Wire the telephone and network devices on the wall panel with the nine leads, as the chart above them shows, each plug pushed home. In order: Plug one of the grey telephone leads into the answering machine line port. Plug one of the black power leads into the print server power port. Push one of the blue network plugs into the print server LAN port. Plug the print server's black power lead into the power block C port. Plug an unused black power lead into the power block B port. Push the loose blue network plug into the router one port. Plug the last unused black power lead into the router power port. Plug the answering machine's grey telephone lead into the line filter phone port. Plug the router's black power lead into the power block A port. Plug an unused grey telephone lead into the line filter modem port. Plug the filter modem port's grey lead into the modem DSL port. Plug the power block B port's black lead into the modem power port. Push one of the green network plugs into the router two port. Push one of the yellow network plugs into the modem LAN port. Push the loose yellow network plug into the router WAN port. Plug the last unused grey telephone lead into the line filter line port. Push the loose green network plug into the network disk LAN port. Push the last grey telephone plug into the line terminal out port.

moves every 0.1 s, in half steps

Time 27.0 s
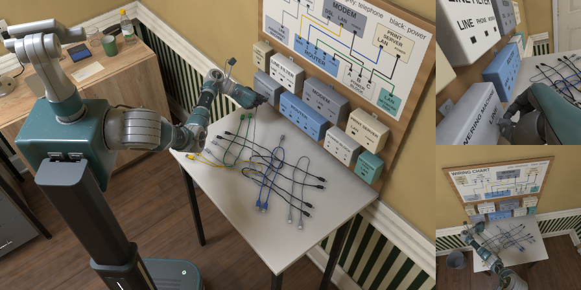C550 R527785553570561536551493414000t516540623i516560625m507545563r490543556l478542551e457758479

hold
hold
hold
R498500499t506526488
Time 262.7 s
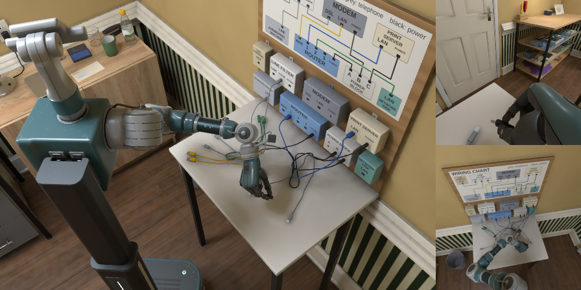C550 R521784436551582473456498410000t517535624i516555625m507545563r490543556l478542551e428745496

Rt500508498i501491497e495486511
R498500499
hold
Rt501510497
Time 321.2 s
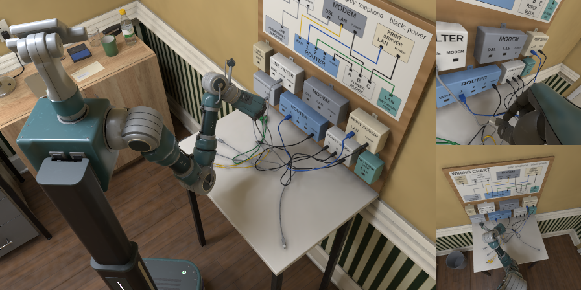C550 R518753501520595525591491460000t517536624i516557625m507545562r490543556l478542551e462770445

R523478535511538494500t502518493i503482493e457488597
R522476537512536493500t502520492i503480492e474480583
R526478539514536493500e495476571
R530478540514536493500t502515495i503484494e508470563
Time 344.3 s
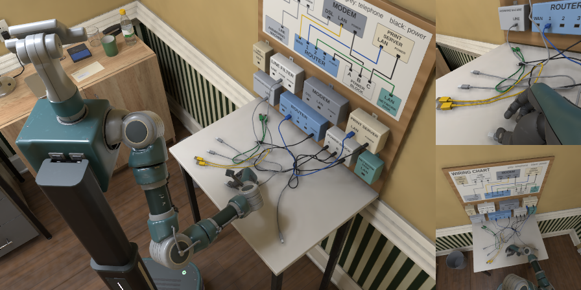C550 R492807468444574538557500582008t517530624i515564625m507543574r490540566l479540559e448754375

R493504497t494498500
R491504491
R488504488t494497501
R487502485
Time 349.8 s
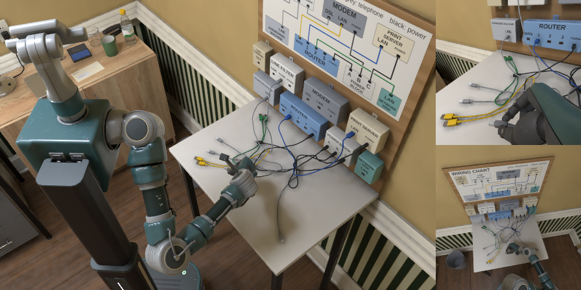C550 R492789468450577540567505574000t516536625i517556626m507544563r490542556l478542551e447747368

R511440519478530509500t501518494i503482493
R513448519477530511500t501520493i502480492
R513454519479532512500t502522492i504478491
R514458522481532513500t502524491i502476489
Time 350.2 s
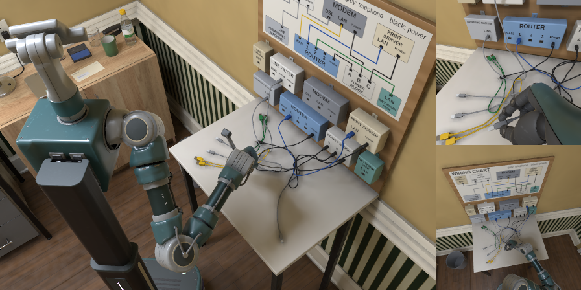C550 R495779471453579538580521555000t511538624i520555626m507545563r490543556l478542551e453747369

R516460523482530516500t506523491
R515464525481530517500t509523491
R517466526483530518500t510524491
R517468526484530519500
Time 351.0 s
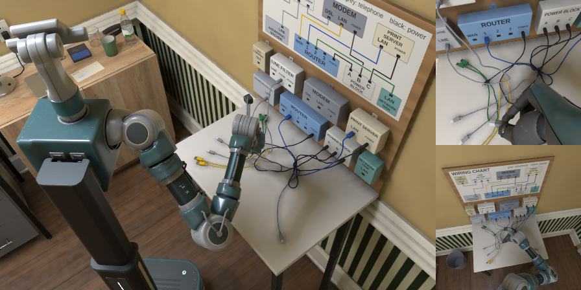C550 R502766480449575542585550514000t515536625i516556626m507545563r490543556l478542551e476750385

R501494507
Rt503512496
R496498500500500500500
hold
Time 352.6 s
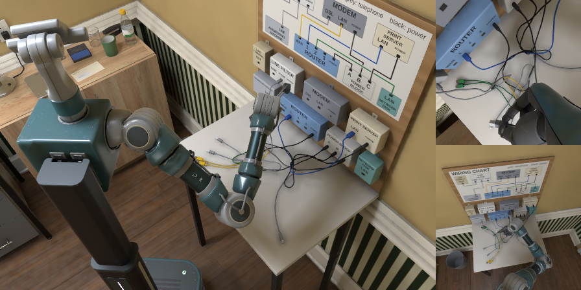C550 R514755495452551572548583473000t515537625i516556627m507545563r490543556l478542551e492746399

R517486526510530520500
R517484526513530519500
R519484526515530520500
R519484526516530518500
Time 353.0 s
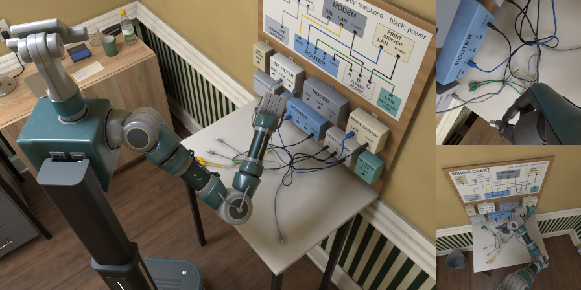C550 R518752500461539584531591472000t515537625i516556627m507545563r490543556l478542551e491750404

R519486529516530518500
R519486529516532517500
R520484532519532516500
R522484533521532512500e478530536
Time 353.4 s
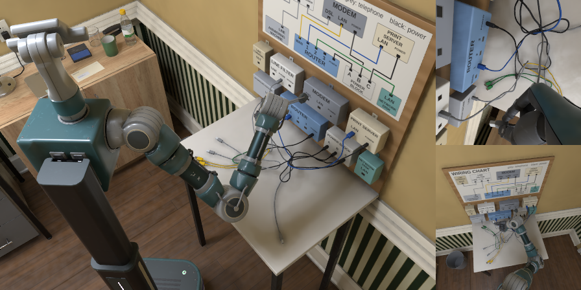C550 R523749507478524594514597478000t515537625i516556627m507545563r490543556l478542551e488754410

R523486535521530512500e476530542
R529488538522530510500
R532492540523530508500
R535506534519528507500t502513496i502485494
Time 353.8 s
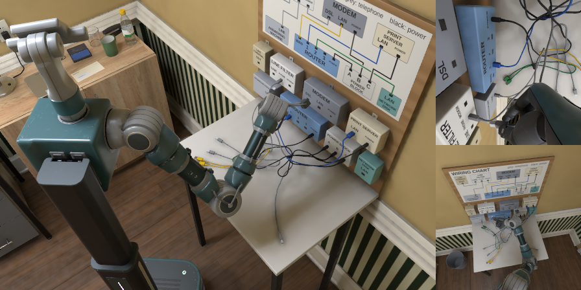C550 R531746517500506600502600494000t515537625i516556627m507545563r490543556l478542551e483760418

R534516527515524505500t501516495i503483494
R534518522510516502500t502518494i504481493
R533514520506508501500t503520493i504479492
R527506517t503517494i501481492
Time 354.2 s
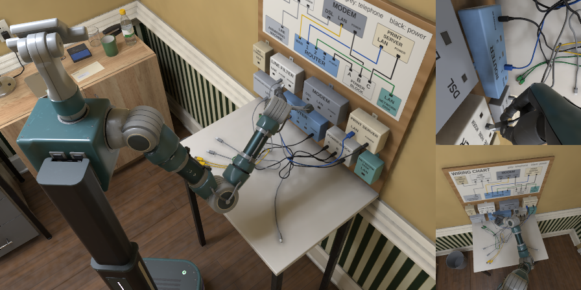C550 R539750522509500600500600500000t511538624i518556627m507545563r490543556l478542551e481762423

R519504511t504511497i498487495
hold
R500498500
Rt504513496
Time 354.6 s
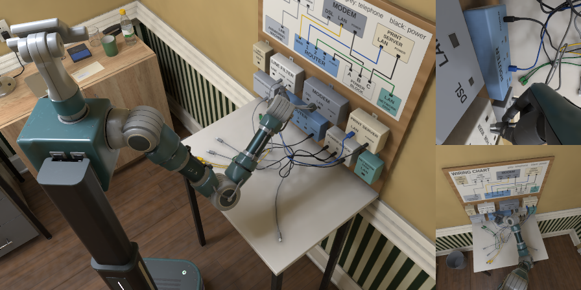C550 R541750523509500600500600500000t512536625i516556626m507545563r490543556l478542551e482761425

hold
hold
hold
R497496496
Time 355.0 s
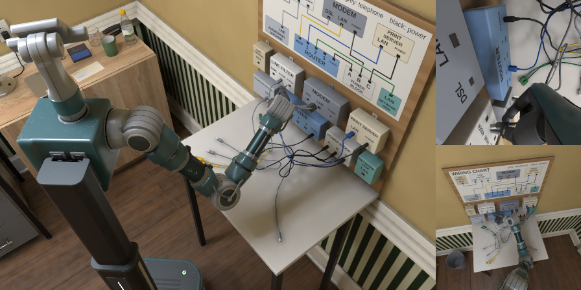C550 R541750523509500600500600500000t512537625i516556626m507545563r490543556l478542551e482761425

R495496496
hold
hold
hold
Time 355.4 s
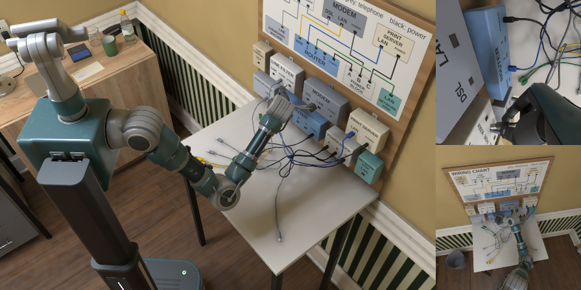C550 R541750523510500600500600500000t512537625i516556626m507545563r490543556l478542551e482761425

hold
hold
hold
hold
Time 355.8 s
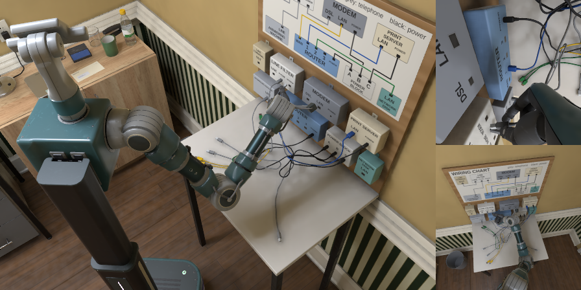C550 R541750523509500600500600500000t512537625i516556626m507545563r490543556l478542551e482761425

hold
hold
hold
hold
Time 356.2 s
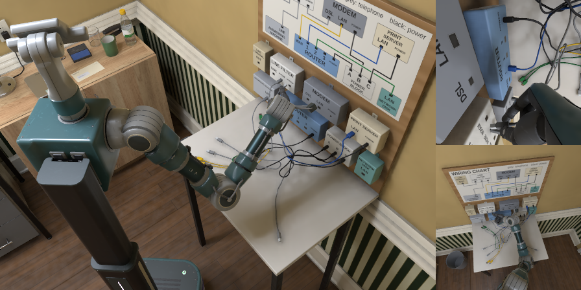C550 R541750523509500600500600500000t512537625i516556626m507545563r490543556l478542551e482761425

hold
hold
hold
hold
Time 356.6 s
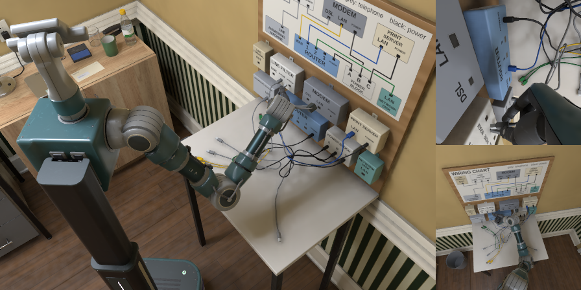C550 R541750523509500600500600500000t512537625i516556626m507545563r490543556l478542551e482761425

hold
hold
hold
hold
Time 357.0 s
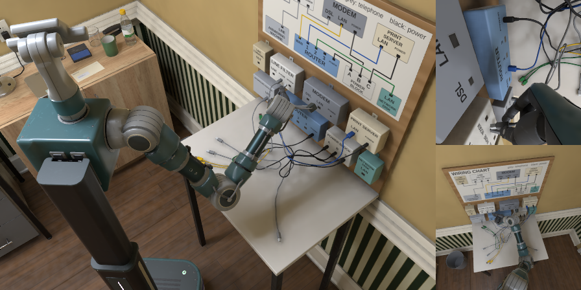C550 R541750523509500600500600500000t512537625i516556626m507545563r490543556l478542551e482761425

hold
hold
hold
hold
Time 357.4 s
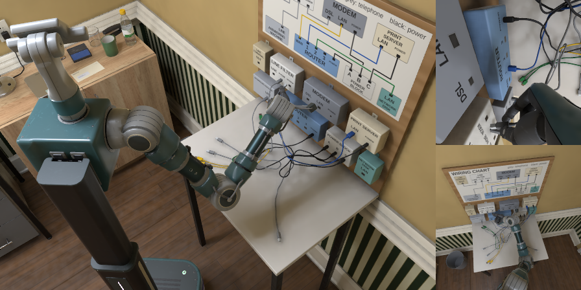C550 R541750523509500600500600500000t512537625i516556626m507545563r490543556l478542551e482761425

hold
R499498497497504512500
R499498497492508521500
R499498497490510526500
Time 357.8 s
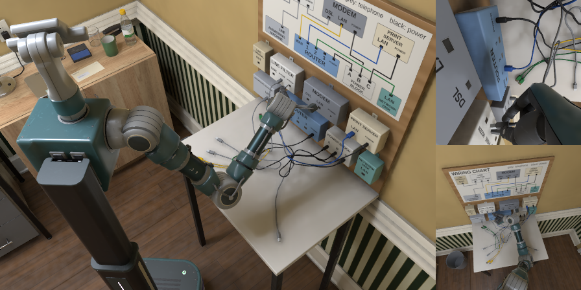C550 R541750522513505599490599497000t512537625i516556626m507545563r490543556l478542551e483761426

R498498499491510529500
R500498500491512529500
R500498500490510526500
R502498501494506517500
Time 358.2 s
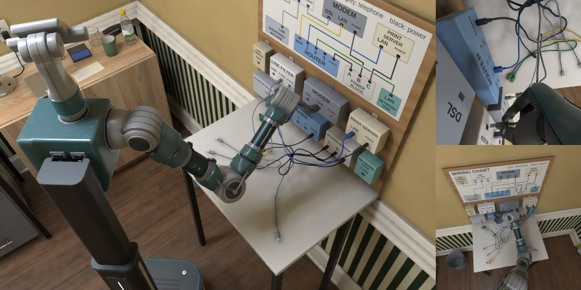C550 R542750523518513597472596492000t512537625i516556626m507545563r490543556l478542551e487758430

R504498502
hold
hold
hold
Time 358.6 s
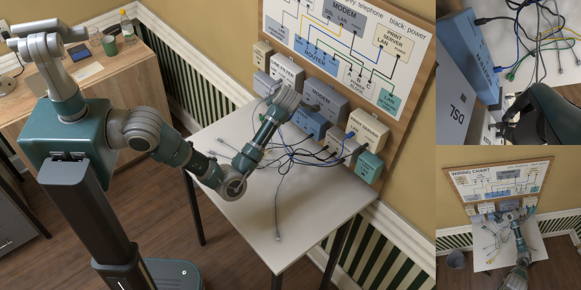C550 R543750523519515597469595491000t512537625i516556626m507545563r490543556l478542551e488758431

hold
hold
hold
hold
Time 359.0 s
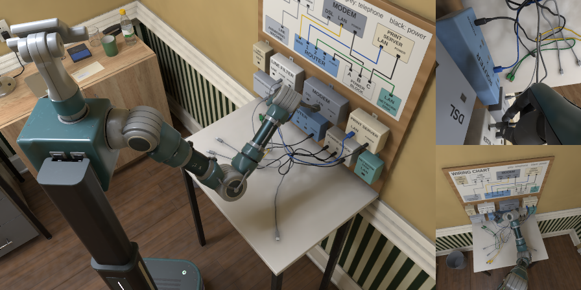C550 R543750523519515597470595491000t512537625i516556626m507545563r490543556l478542551e488758431

hold
hold
hold
hold
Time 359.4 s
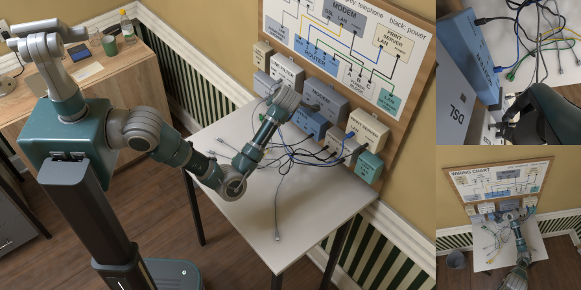C550 R543750523519515597470595491000t512537625i516556626m507545563r490543556l478542551e488758431

hold
hold
hold
hold
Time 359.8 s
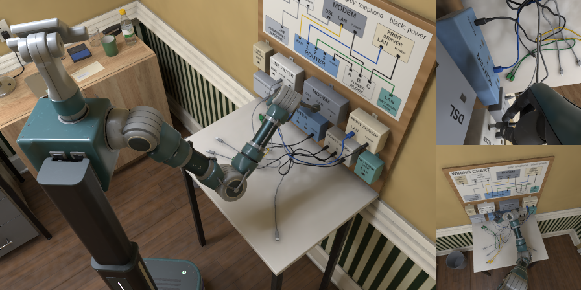C550 R543750523519515597470595491000t512537625i516556626m507545563r490543556l478542551e488758431

hold
R497496501501500498500
R497496501502502496500
R499498502
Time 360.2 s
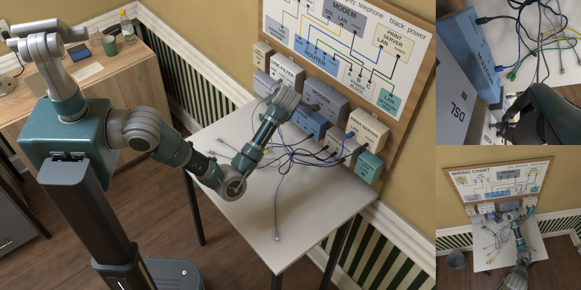C550 R543750523520514597471595492000t512537625i516556626m507545563r490543556l478542551e487758431

R501500503
R504498502
R504498502
hold
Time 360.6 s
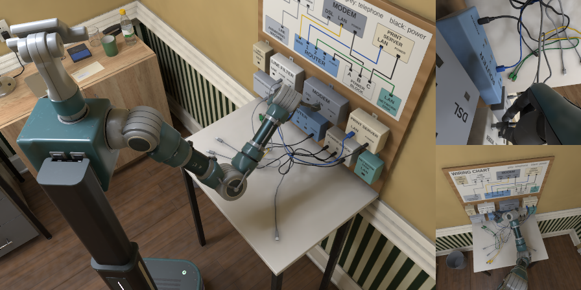C550 R544750524520514597471595492000t511537625i516556626m507545563r490543556l478542551e488758432

Rt504515495i502484494
Rt505517494i503482493
Rt505519493i503480492
Rt506522492i504477490
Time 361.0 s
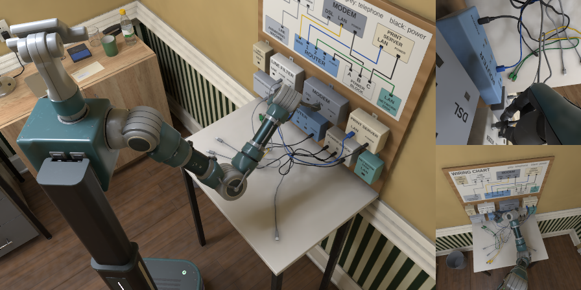C550 R544750524520514597471595492000t512539624i523555627m507545563r490543556l478542551e488757432

R497496501498510499500t505523491i500475488
R493496501496518498500t505517493i498483491e488510512
R489496499495522497500t507514494e476518528
R491498500492524498500t508512495e466522548
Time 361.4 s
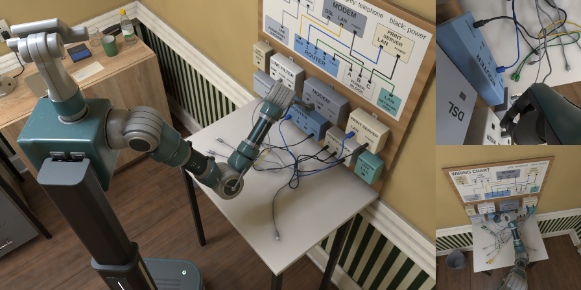C550 R544750524531516593471595493000t509548621i519544622m507545563r490543556l478542551e485760434

R493498501492524498500e455522567
R493500501494522499500e452520573
R494498499496514500500
Rt508509497i501491496m500501499r500501499l500500499
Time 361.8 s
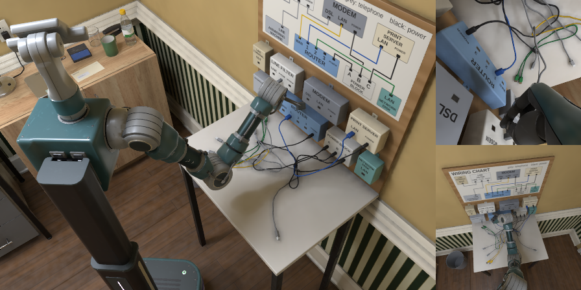C550 R543750525543520588471595493000t509548621i518544622m507545563r490543556l478542551e477764446

Rt506500500i500499500m500501497r500501498l500501498
Rt506495502i500504502m500500499r500501499l500500499
Ri499504502m500499503r500499502l501499502
R496498500t505497501m500498505r500499504l501498503
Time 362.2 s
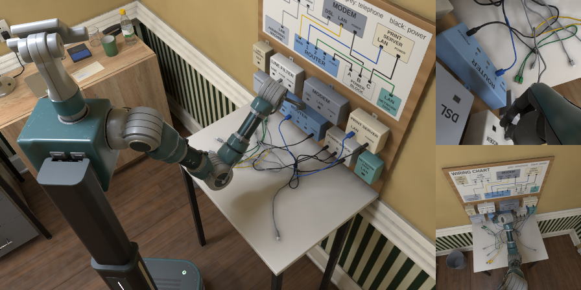C550 R543750525543520588470595493000t509545622i519547624m507545563r490543556l478542551e477764446

Ri500503501m500499505r500499504l501498504
Rm500499503r500499503
Rt505499501i501501501m500500502
hold
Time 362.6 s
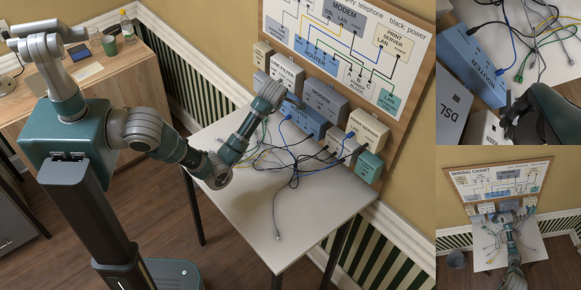C550 R543750525543520588471595493000t509544622i519545624m507544567r490542560l478540554e477764446

Rm500500501r500500501
R497496501t504499500e493500514
R496492505e491500524
Ri500502501l500500501e490498526
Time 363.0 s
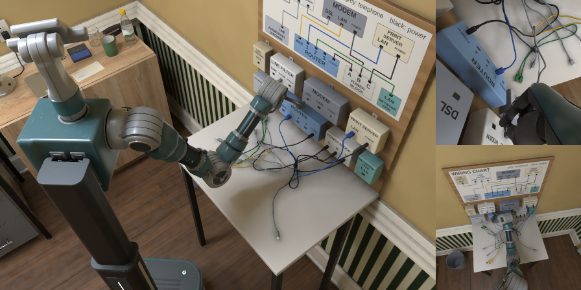C550 R543749525543520588471595493000t509544621i520546624m507544568r490542560l478540554e476764449

R499496502t503499501i501503501
Rt503499501
Rl501500500e498500508
R496496498t503499500
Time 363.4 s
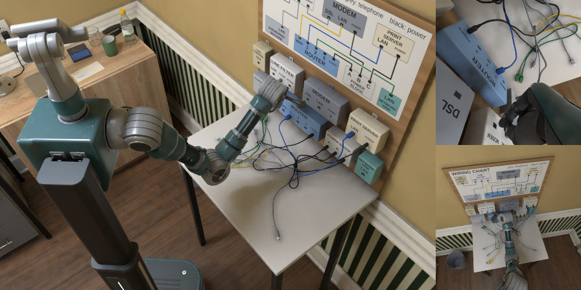C550 R544749526543520588471595493000t509544621i520545624m507544568r490542561l478540555e475763451

hold
R496498498t503499500
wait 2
Ri501505502e496500509
hold
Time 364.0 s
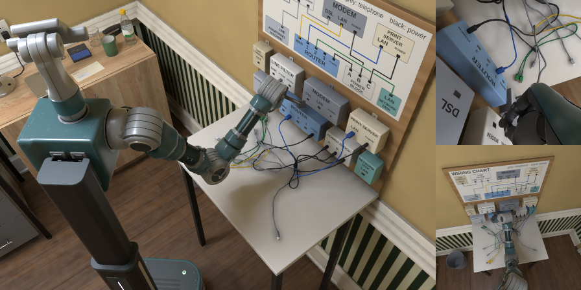C550 R544749526543520588471595493000t509544621i520545624m507544568r490542561l479540555e474763452

R496498500501502498500
Rt502499501
hold
hold
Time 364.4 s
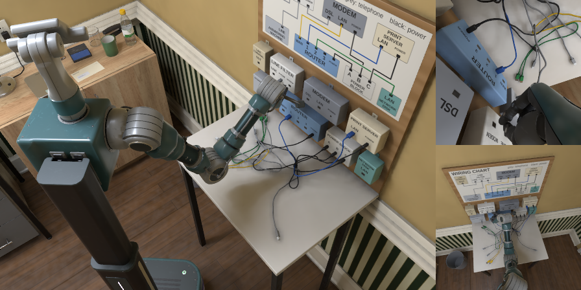C550 R543749526544520588471595493000t510543621i521549625m507544568r490542561l479540555e473764453

R482492483t502508497i501491497m500500501e482504514
R464486470498498499500t504520490i504479489m499500500r500500499e466510520
R447482462492496494500t505527485i504473483m500501498r500500498l500501498
R443482462486496487500t504515492i504485491m500500497r500501497
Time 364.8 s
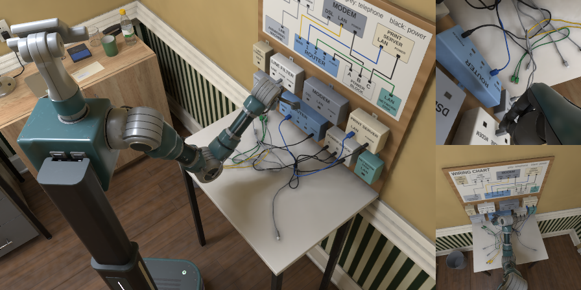C550 R537747521543521588473596491000t509552617i519536619m506544567r490542560l479540554e468766455

R450486470479494479500t504503500i503501501m500500497l500501498
R458490480475490477500t503491505i502513508m500500497r500501497l500501498
R464492492474488476500t503488506i502516508l500501498
R466494497473486474500t502489505i502513505r500500499l500500499
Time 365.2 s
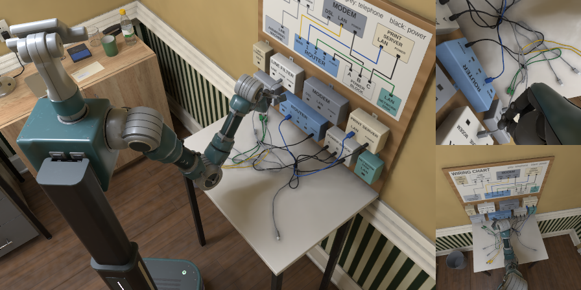C550 R528745517541528586489596474000t510549619i522543623m506545564r490543557l478542552e469767449

R467494500473486474500m500499501r500499502l501499501
R470494499474486475500m500499503r500499503l501499502
R472496502476486476500l501499503e529490476
R473498505475484477500m500500503r500500502e533488478
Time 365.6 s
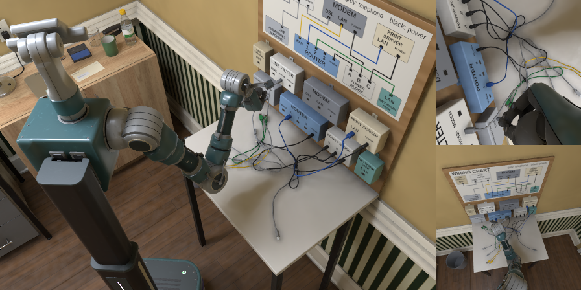C550 R523745517539536585508590458000t510544622i521546624m506544566r490542559l479541553e473766443

R473498505474484476500i500504501e526488488
R473498505475482477500e508496502
R474500508476482476500e506496501
R475502510476480476500
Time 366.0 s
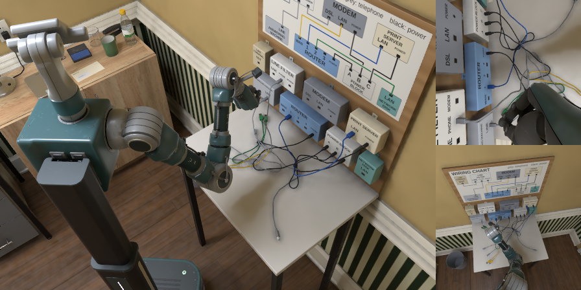C550 R518745518536545582528578445000t509544622i521546624m506544568r490542560l479540554e477764442

R478504509475480477500
R481508509477480478500
R484512510477478478500
R486512511477478478500
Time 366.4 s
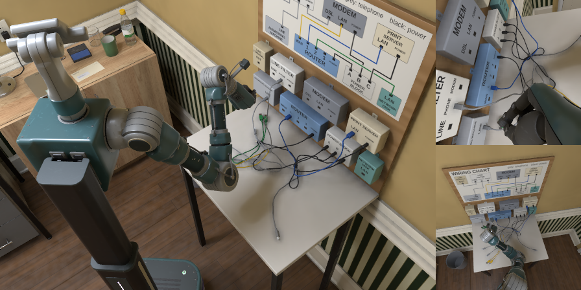C550 R513747521532554578551559438000t509544622i521546624m506544568r490542560l479540554e482761440

R488514512479476479500
R490516513479476479500e531480481
R492518512479476479500e531478481
R495520511479476479500e528478482
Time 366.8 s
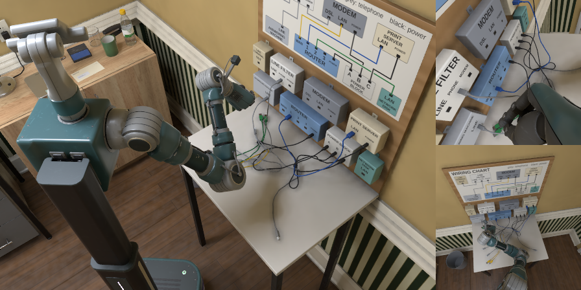C550 R512751524528562574569540440000t509544622i521546624m506544568r490542560l479540554e488758436

R497520512480474482500e526478481
R499520513480474482500
R500522513480472482500
R502524514481472480500
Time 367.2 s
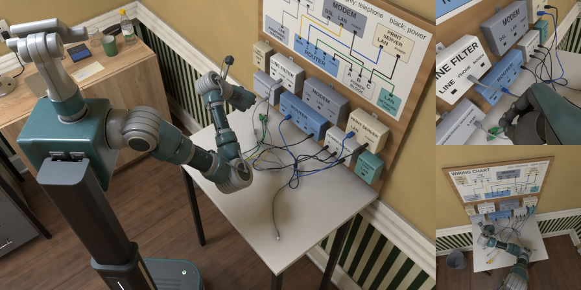C550 R512757526523569569584521450000t509544622i521546624m506544568r490542560l479540554e493753433

R505526513483472481500
R507530514482472483500
R508540517483472485500
R511554519486476487500e516484485
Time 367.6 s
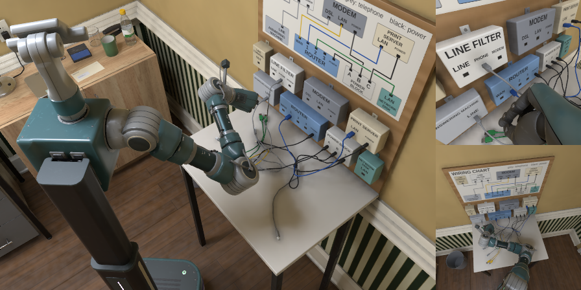C550 R513764530519575563594504467000t509544622i521546624m506544568r490542560l479540554e497749430

R518576517493486492500e504496486
R524592514e490510489
R526602501e482518483
R526602488e482516478
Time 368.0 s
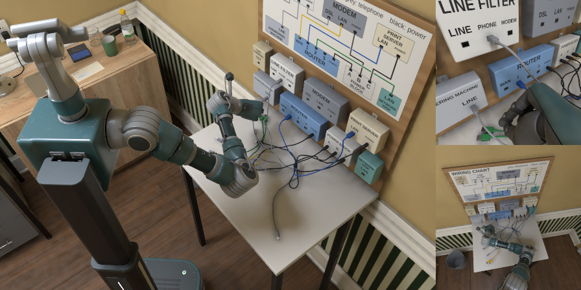C550 R518782533518577562596500473000t509544622i521546624m506544568r490542560l479540554e496750428

R519592483e483516479
R514580484e484514488
R506568487e486514493
R504554491500500500500i501504501
